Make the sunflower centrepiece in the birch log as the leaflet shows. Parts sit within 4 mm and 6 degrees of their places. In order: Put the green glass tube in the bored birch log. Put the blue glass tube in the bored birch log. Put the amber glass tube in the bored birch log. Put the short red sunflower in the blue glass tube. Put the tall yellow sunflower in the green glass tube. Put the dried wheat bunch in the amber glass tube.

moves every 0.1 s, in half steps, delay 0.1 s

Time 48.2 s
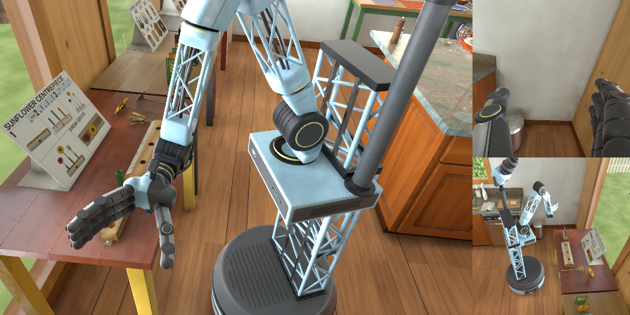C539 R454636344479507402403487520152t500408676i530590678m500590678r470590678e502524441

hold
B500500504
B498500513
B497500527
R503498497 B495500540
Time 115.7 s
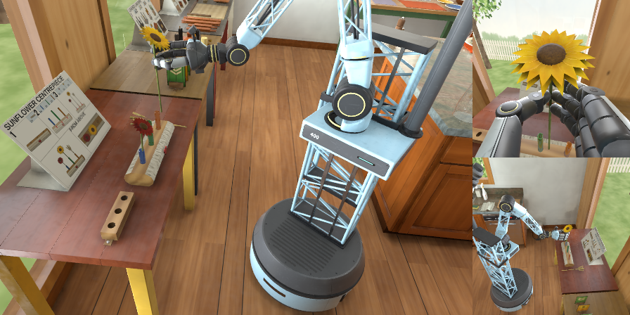C539 R440617521401514494494500600000t500487675i530508678m500509678r470509677e579515521

hold
Rt500527485i500484493m500480490r500487494
hold
hold
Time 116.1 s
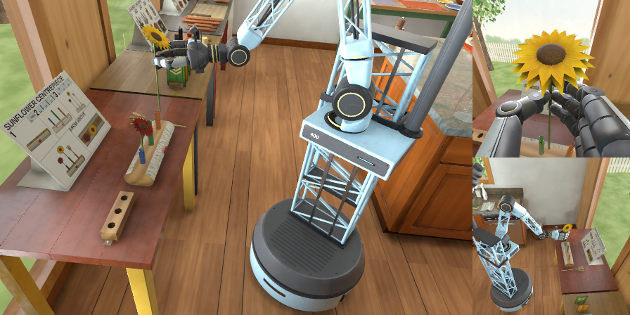C539 R440617521401514492492501600000t500487675i530508678m500509678r470509677e579515521

hold
R489506491500502500500
R477512483
R467516473499502498500
R464516473499504498500
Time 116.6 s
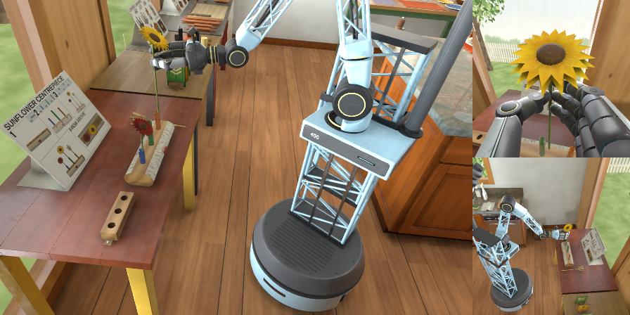C539 R437619519401514493493501600000t500487675i530508678m500509678r470509677e574516522

R468514475499504498500
R473516478
R481514487
R489514493
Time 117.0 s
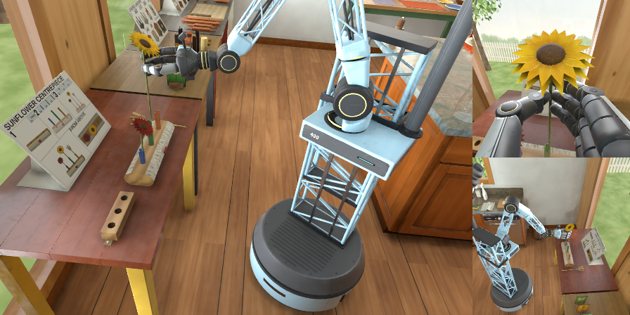C539 R431622514401515495495501600000t500487675i530508678m500509678r470509677e568519521

R493516498
R494518500
R494518500
R493514498
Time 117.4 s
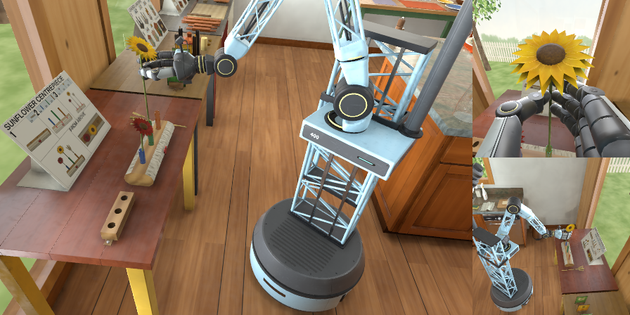C539 R430625514401515495495501600000t500487675i530508678m500509678r470509677e565520522

R496508498
hold
hold
hold
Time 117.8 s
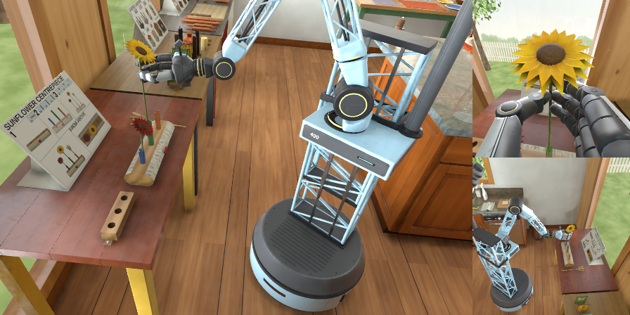C539 R429627513401515495495501600000t500487675i530508678m500509678r470509677e563521522

R504520502
R507542502t500527486i500485493m500479490
R507566502
R506576500
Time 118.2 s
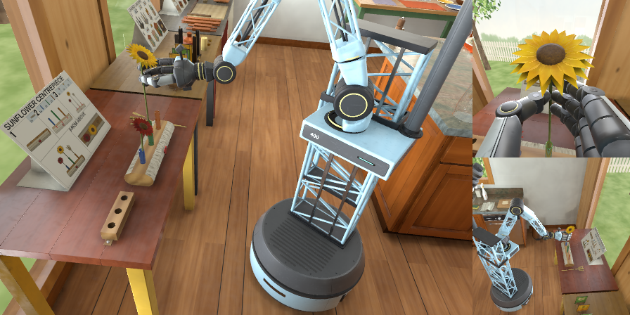C539 R430634514401515495495501600000t500487675i530508678m500509678r470509677e557524524

R504586499500500503500
R504588499
R504580499500500503500
R503568500
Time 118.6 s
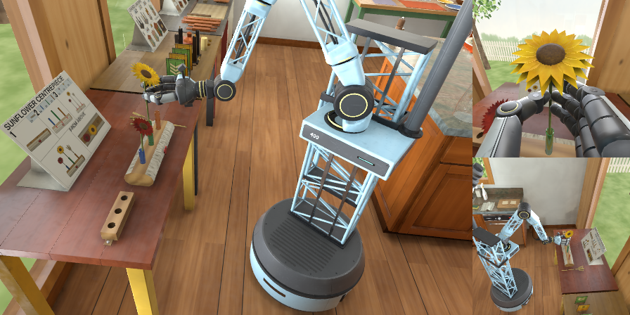C539 R431651514401514495495501600000t500487675i530508678m500509678r470509677e542534528

R503552500e453542519
R503542500
R503530500500500503500
R503522500
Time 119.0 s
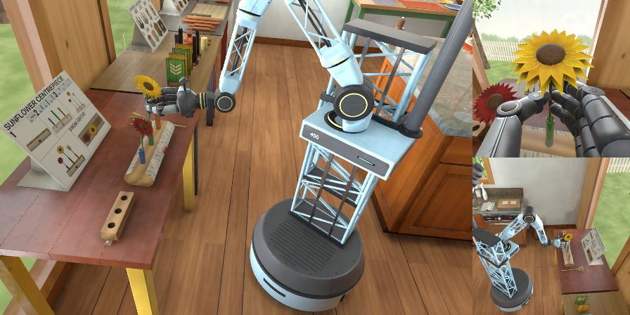C539 R431660514401513495495501600000t500487675i530508678m500509678r470509677e535540530

hold
R503504500
R502504499
hold
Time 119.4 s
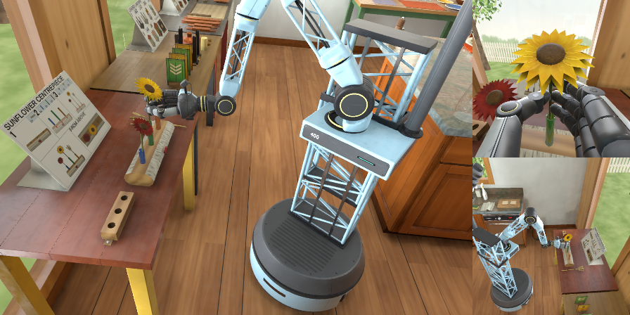C539 R432661514401512495495501600000t500487675i530508678m500509678r470509677e532543531

Rm500478489
Rt500514494i500492497m500489495r500494497
Rt500501500i500499500m500499500r500499500
R500502500t500499500i500501500m500501500r500501500
hold
Rt500500499i500501499m500501499r500501499
Rt500500499r500501499
Rt500496499i500505500m500505500r500506500
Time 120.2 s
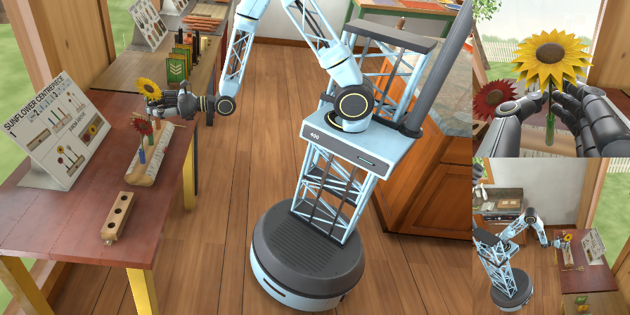C539 R431662514401512495495501600004t500484676i530509678m500511678r470510677e532543531

Rt500491500i500513500m500511500r500510501
Rt500487500i500514500m500512500r500512501
Rt500491500m500509500r500509501
Rt500496500
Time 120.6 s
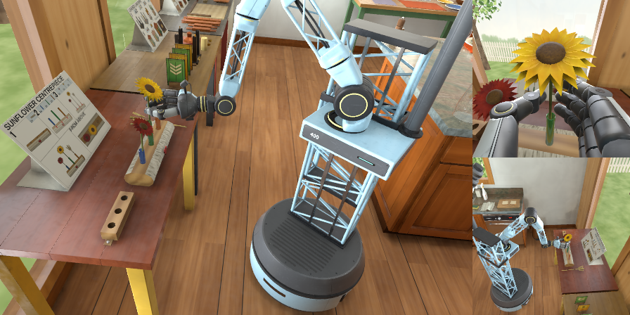C539 R431662514401512495495501600023t500475675i530521678m500521678r470521678e532543531

R503502500r500503500
R513510502t500497500i500505500m500505500r500505500
R525518505
R546514505
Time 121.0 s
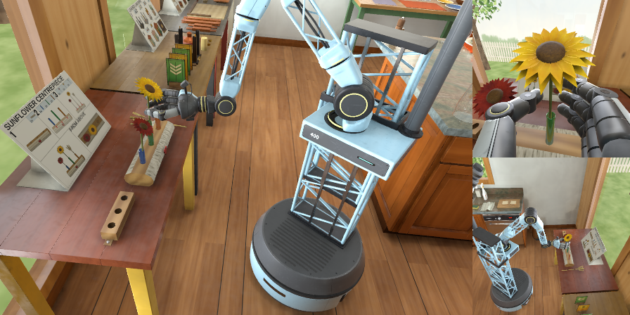C539 R433663514401512495495501600031t500472675i530526678m500526678r470526678e532543532

R562504508500502497500
R556498523498504488500
R535500541496508477500
R501502557497510469500
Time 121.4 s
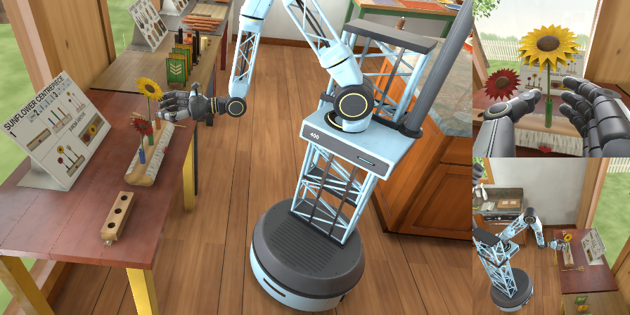C539 R443664517402517497497502600035t500470675i530529678m500529678r470528678e538538532

R478504561497510463500
R465506564496512461500
R463508565498512460500
R463508565498512460500
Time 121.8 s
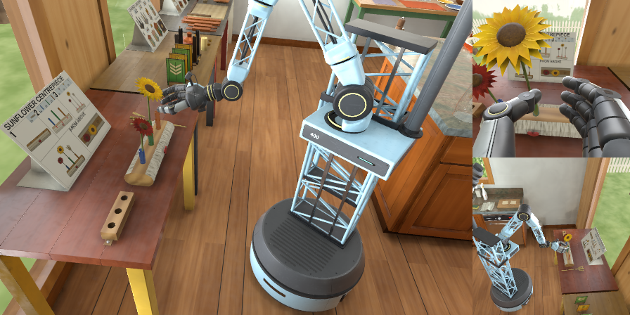C539 R439666530409540503506504600035t500470675i530529678m500529678r470528678e548531532

R463506565498512460500
R462510564495512460500
R462512561496510459500
R464520559498508460500
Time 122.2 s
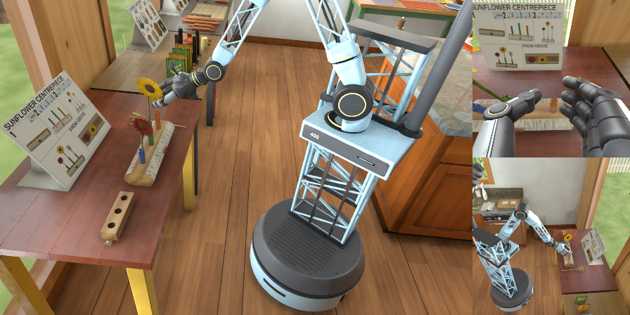C539 R432669541421561508513504599035t500470675i530529678m500529678r470528678e550529532

R464522557498506460500
R468528556496504459500
R469530553496502459500
R470536551498500460500
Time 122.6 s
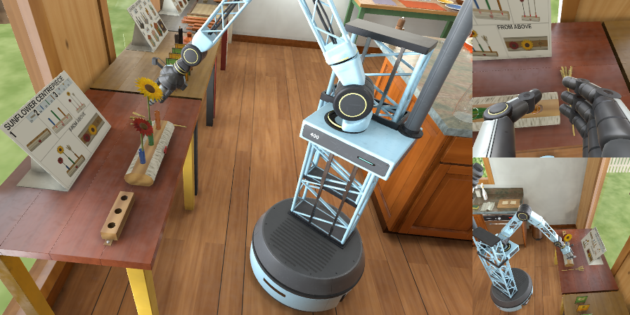C539 R425674555444583509518501598035t500470675i530529678m500529678r470528678e542535533

R469540547496498461500
R472546547496496461500
R474548543496494461500
R476550536495492463500
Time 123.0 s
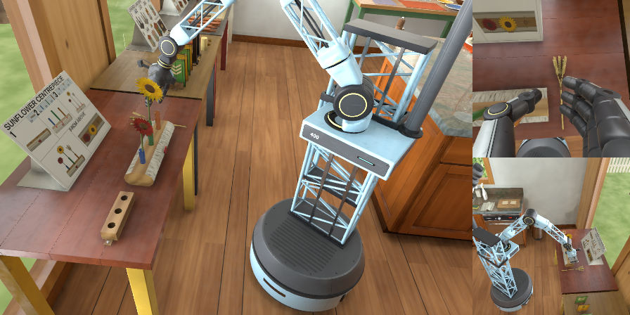C539 R419683564469595506516499599035t500470675i530529678m500529678r470528678e528549538

R477550532494490465500
R482546531495492470500e443586532
R484540524496492474500
R489530515497494481500
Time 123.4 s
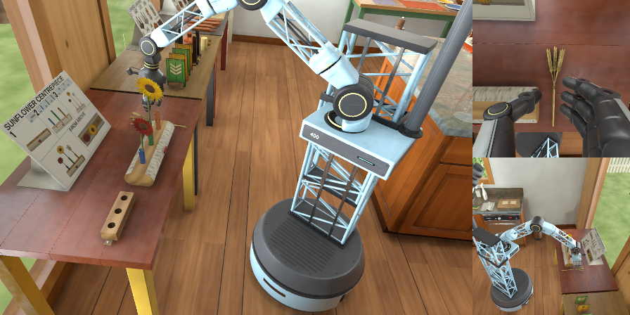C539 R416692570489599502511499599035t500470675i530529678m500529678r470528678e519562543

R492520509498496488500
R495510507499498493500
R498504504
R500504500
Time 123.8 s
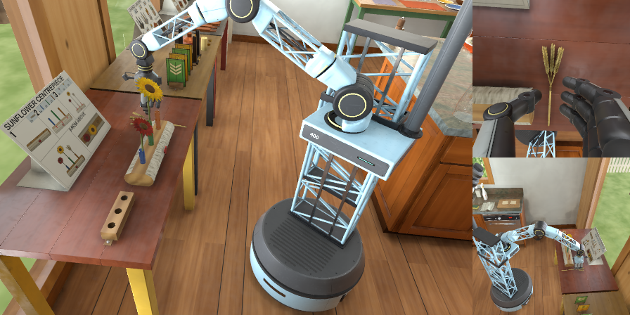C539 R414697572499600500508500600035t500470675i530529678m500529678r470528678e513572545

hold
hold
hold
hold
R496524501t500503500i500497500m500497500r500497500
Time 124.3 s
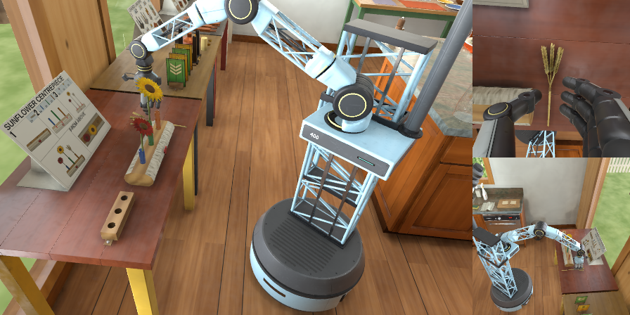C539 R414697573500600500507500600035t500470675i530529678m500529678r470528678e512572545

R493548501t500502500i500499500m500499500r500499500
R488562502t500510497i500495499m500495499r500495499
R486552502500500503500t500501500i500499500m500498500r500499500
R486540502t500504499i500498500m500498500r500497500
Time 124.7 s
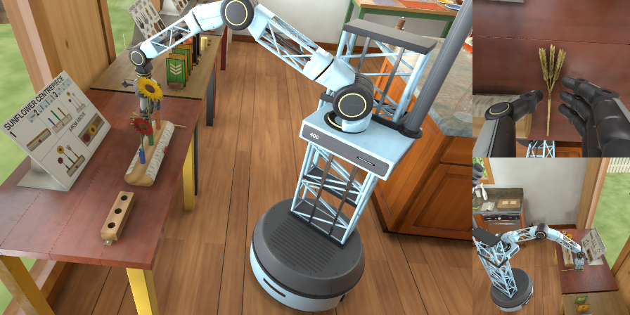C539 R412707573500600500507500600026t500476674i530526677m500525677r470525677e509580546

R488534502t500510497i500494499m500494499r500494499
R493520501t500498501i500501500m500501500r500501500
Rt500495502i500501501m500501501r500502501
Rr500503501
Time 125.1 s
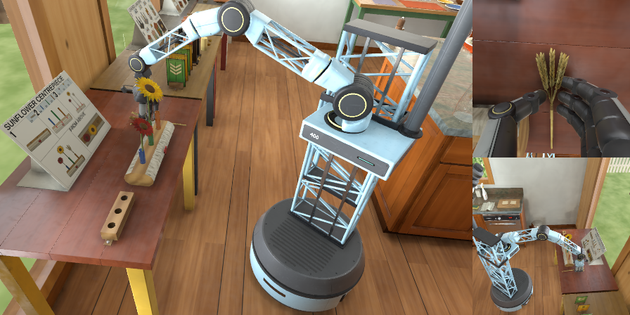C539 R410712573499600500507500600025t500476675i530525677m500524678r470524678e507583546

hold
hold
Rt500503500i500497500m500496500r500496500
Rt500505500i500495500m500494500r500495500
Ri500495500r500495500
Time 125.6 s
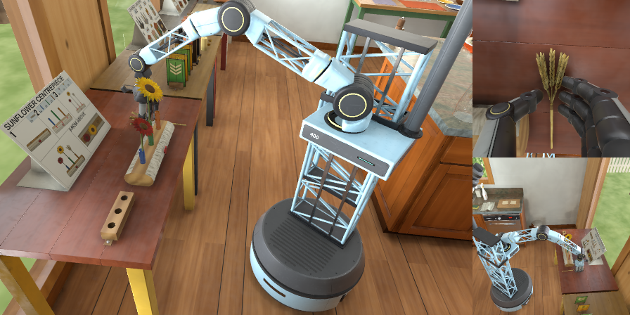C539 R410712573499600500507500600026t500474676i530524678m500523678r470523678e507583546

Rt500505500i500495500m500494500r500495500
Rt500505500i500495500m500494500r500495500
Rt500505500i500494500m500494500r500495500
Rt500499500i500494500m500499500r500495500
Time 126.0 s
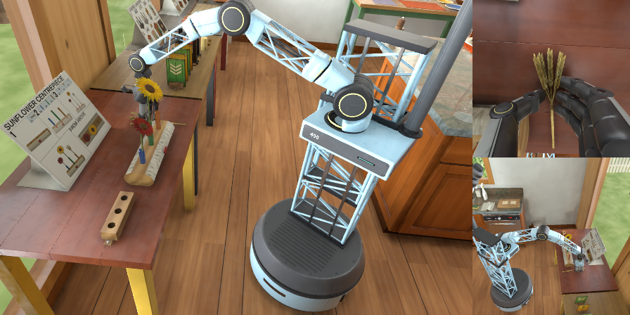C539 R410712573499600500507500600015t500479676i530519678m500517679r470517678e507583546

Rt500499500i500500499r500495500
Ri500501499m500500499r500495500
Rr500495500
Rt500507498i500495499m500495499r500497499
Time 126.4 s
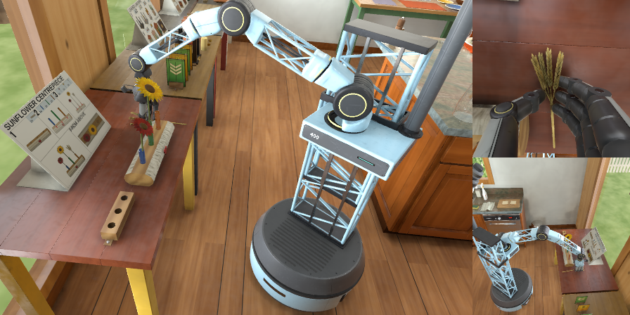C539 R410712573499600500507500600016t500478676i530518678m500517678r470512679e507583546

Rt500519492i500488496m500489496r500493496
Rt500529486i500483494m500484494r500488494
Rt500530484i500483493m500484493r500486493
Rt500528486i500482493m500483493
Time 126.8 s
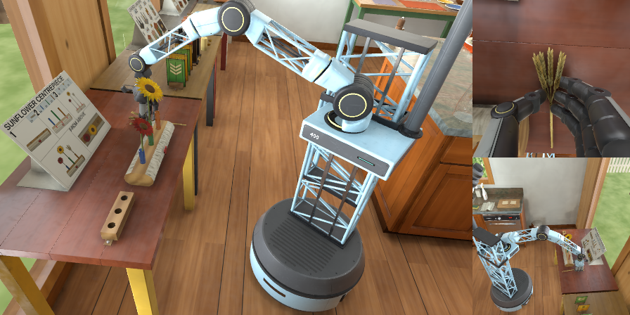C539 R410712573499600500507500600010t500481675i530516678m500515678r470509677e507583546

Ri500481492r500488495
Rr500490496
hold
hold
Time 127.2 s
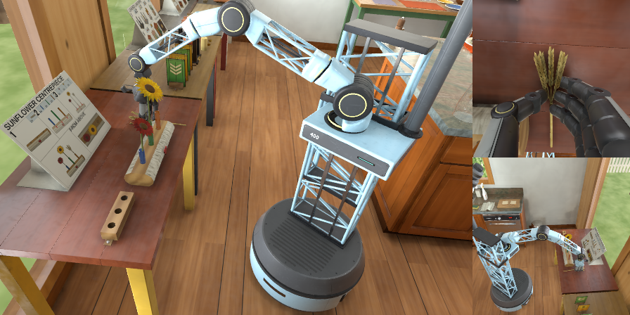C539 R410712573500600500507500600010t500482675i530516678m500515678r470508676e507583546

R499480498
R500458497501502504500
R505436493503506513500
R512428490506508519500m500482492r500492497e545412488
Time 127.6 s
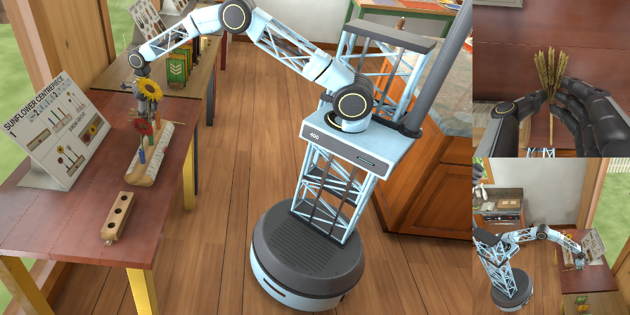C539 R410705572496600501509499600010t500482674i530516678m500515678r470508676e510577545

R514424486508510528500
R517426483510512533500
R519430479511514538500
R519430479511514538500
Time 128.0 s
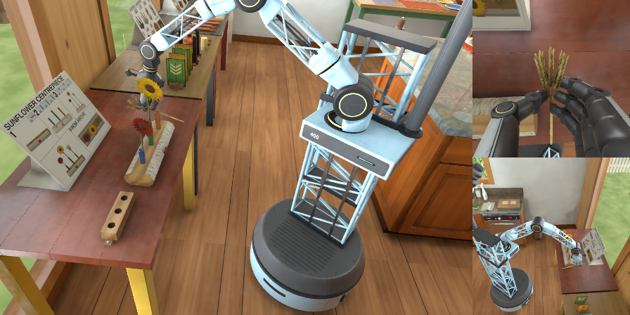C539 R413690569475596508518496598010t500482674i530516678m500515678r470508676e522556539

R517432477510514539500
R517432477511514538500
R517432477511512538500t500526487i500480491m500481491
R517432477511512538500
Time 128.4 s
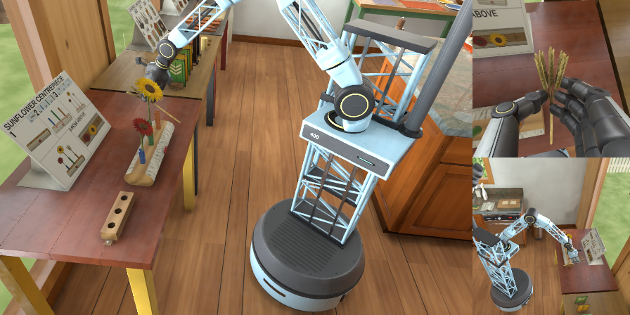C539 R415678566454587517527496596010t500482674i530516678m500515678r470508676e531544530

R517432480508510538500
R516432479508506540500
R516432479508498540500
R514436480507492539500e546468495
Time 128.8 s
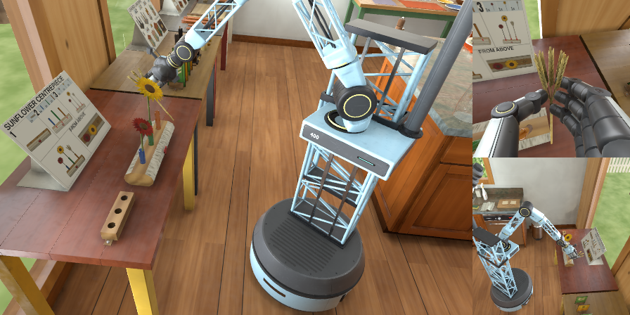C539 R418663562433570524533499594010t500482674i530516678m500515678r470508676e541534518

R513440484505486537500
R511446485501480536500
R510452487500474531500e531488555
R508458491500468528500r500493497e524494556
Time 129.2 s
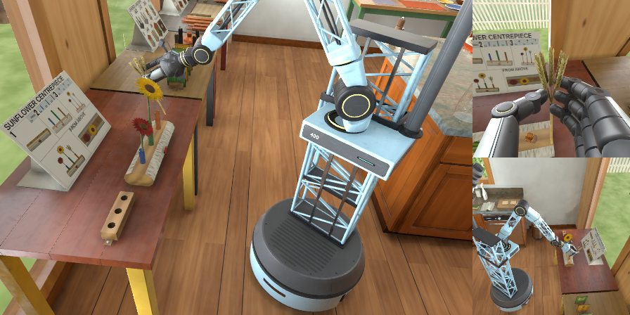C539 R421649558414548516520504598010t500482674i530516678m500515678r470508676e551527523

R504466489501464526500
R505472493500462521500
R503474495500460521500
R503474495500460521500
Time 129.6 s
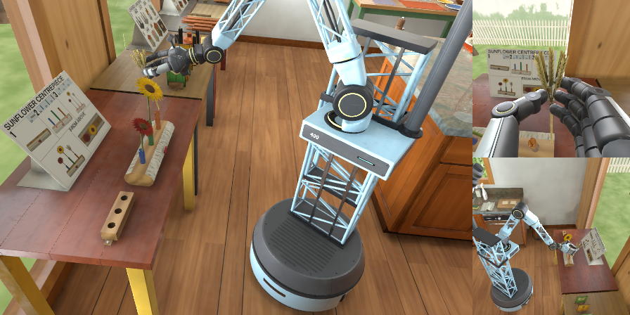C539 R422642555406533494495505600010t500482674i530516678m500515678r470508676e554528534

R502474496498460520500
R502474496498462520500
R502474496501462520500
R500474497501462520500
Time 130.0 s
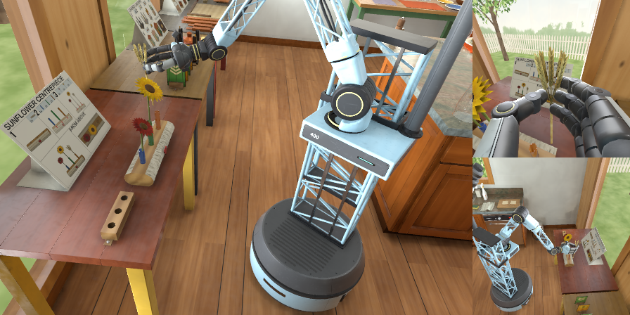C539 R422636553407520469469503595010t500482674i530516678m500515678r470508676e553531544

R500478497500464518500t500525488i500479491m500480491r500494498
R500480497499468517500
R499484498500474513500
R498486501501480510500
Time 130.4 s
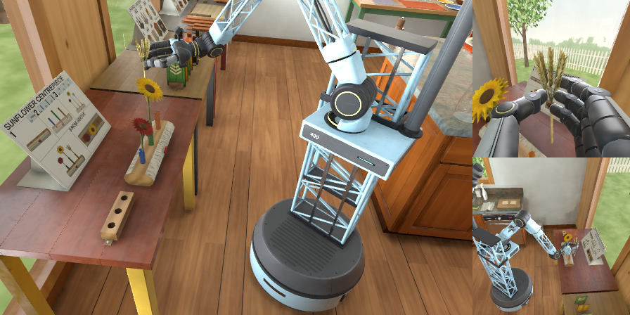C539 R423631552414510450449499586010t500482674i530516678m500515678r470508677e550536551

hold
R500498500500496503500
hold
hold
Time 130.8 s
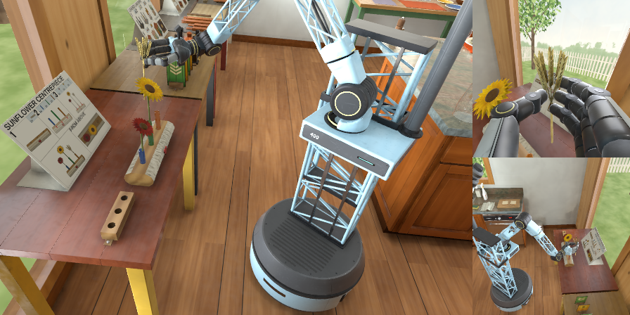C539 R423630552416508446445497584010t500482675i530516678m500515678r470508677e549538553

hold
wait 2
R511506491497494497500
R523510483498490494500
R532516476498486488500
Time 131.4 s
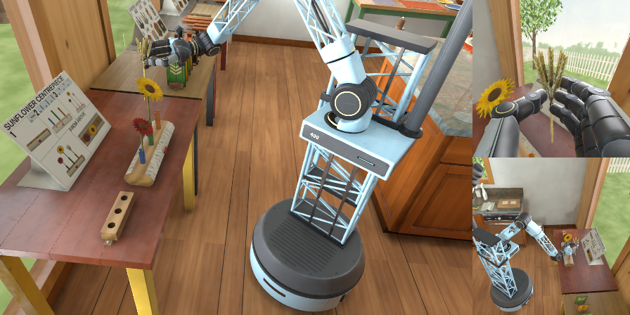C539 R425632550418509443443499582010t500482675i530516678m500515678r470508677e549538553

R535516473498484488500i500479490m500479490r500494498
R533516474498484488500
R526516481498488491500
R515514487499492493500
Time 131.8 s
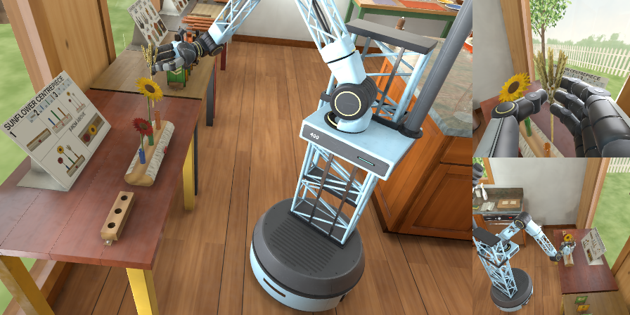C539 R432635545425514435435505576010t500482675i530515678m500515678r470508677e550537553

R504516492
R498516494
R496518495
R496518495
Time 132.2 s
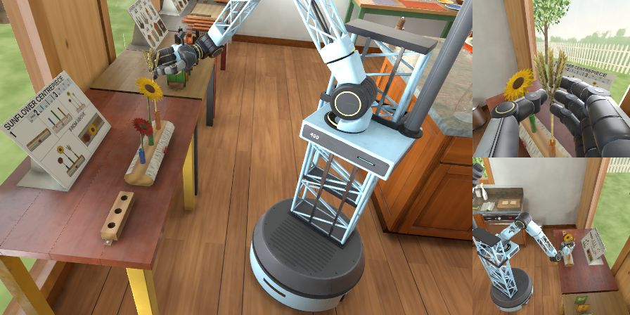C539 R432638544426515434434506575010t500482675i530515678m500515678r470508677e548538553

R496516495
R497510497
hold
hold
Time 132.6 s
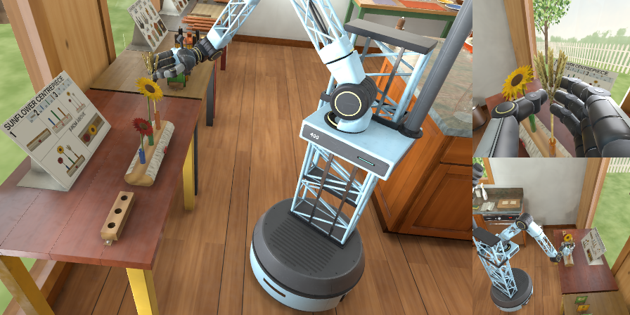C539 R431641543426515434434506575010t500482675i530515678m500515678r470508677e546540554

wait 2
R504520502
R504544505
R501570507499500498500
R497582505497500497500
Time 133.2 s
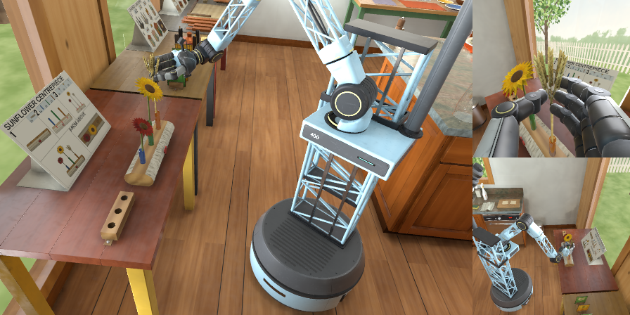C539 R432646544426515434434506575010t500482675i530515678m500515678r470508677e543544557

R497584503497500497500
R497576503e466550531
R497558503499500498500t500524489i500479490m500478489r500495498
R497544503
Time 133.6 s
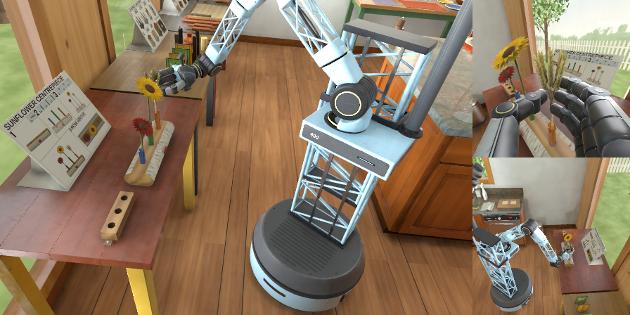C539 R431661544427515434434508575010t500482675i530515678m500515678r470508677e537552561

R498532501499500498500
R500526500
R500512503500502497500
R500504500
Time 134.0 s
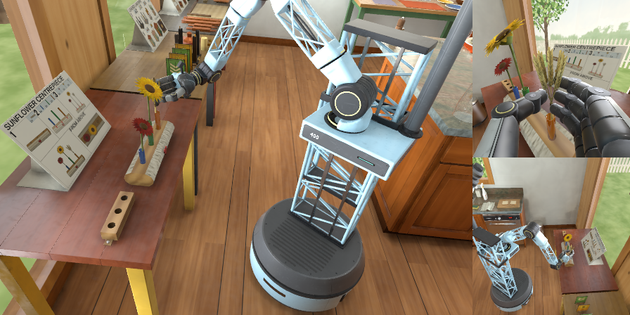C539 R431668545427515433434509575010t500482675i530515678m500515678r470508677e533557564

hold
Rt500521489i500491497m500491498r500490495
hold
R498500501500498500500i500495499
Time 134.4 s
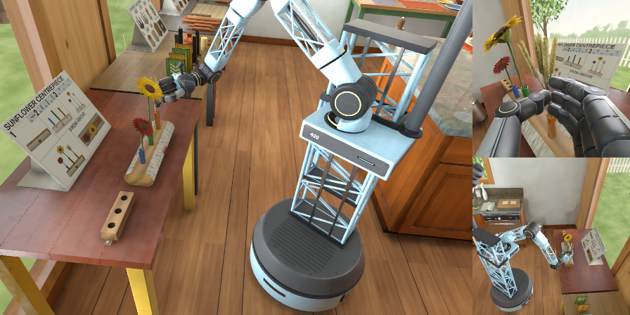C539 R431669545427516434435510575000t500490672i530503672m500507674r470502674e533557564

R497500503500494497500m500489496r500498499
R497502503502492496500
R498502501
R500504500
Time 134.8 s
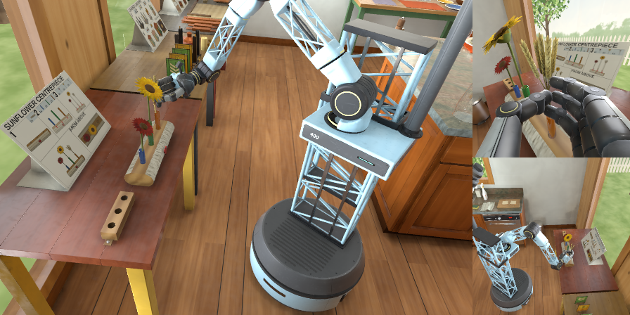C539 R430669545430518431432511572000t500491672i530505674m500508676r470496671e532558564

R500504500
R500504500
R500504500
R500504500
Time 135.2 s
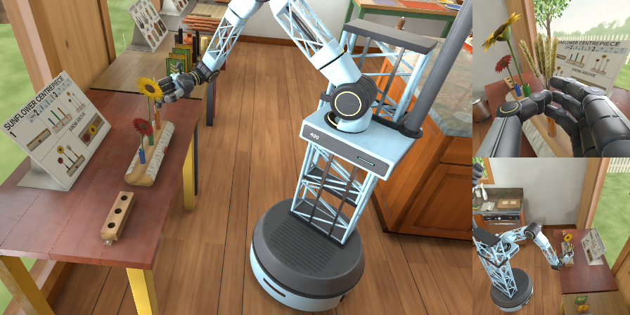C539 R430670545430518431432511572000t500491672i530505674m500508676r470496671e532559564

hold
hold
hold
Rt500516491i500496499m500492497r500503502
Rt500500498i500508502m500504500r500516505
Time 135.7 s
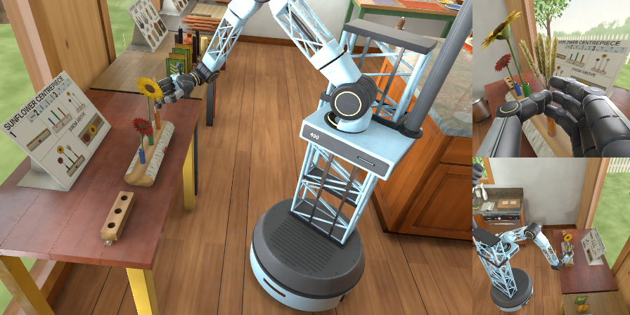C539 R430671545430518431432511572000t500491672i530505674m500508676r470496672e532559564

Rt500482502i500520503m500519502r500530506
Rt500475504
Ri500520502m500518502r500522502
hold
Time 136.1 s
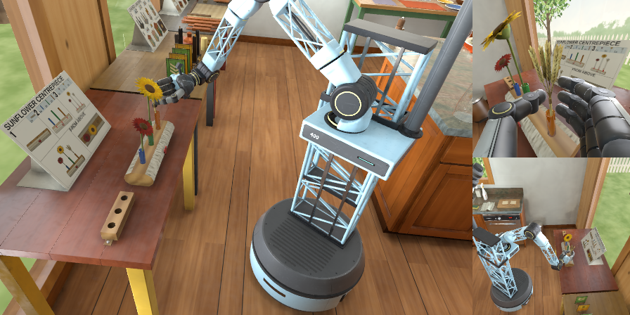C539 R430671545430518431432511572027t500475675i530522677m500524677r470523677e532559564

hold
hold
hold
hold
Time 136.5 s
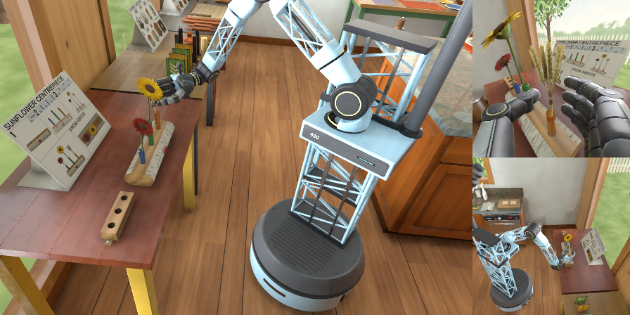C539 R430671545430518431432511572042t500466676i530532678m500531678r470532678e532559564

hold
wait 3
R499498498498504501500t500504500i500497500m500497500r500497500
R500496497500508503500t500503499i500499500m500499500r500499500
R500496497498510504500t500512497i500495499m500494499r500494499
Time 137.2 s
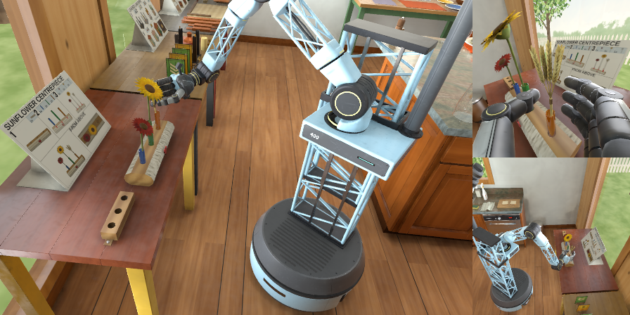C539 R430671545429518432433511573041t500466676i530532678m500531678r470532678e532559564

R502496496498510504500t500502500i500498500m500498500r500498500
R500498497498512504500t500504499i500498500m500497500r500498500
R499498496500512503500t500497502i500499501m500500501
R499496496500510503500t500497501
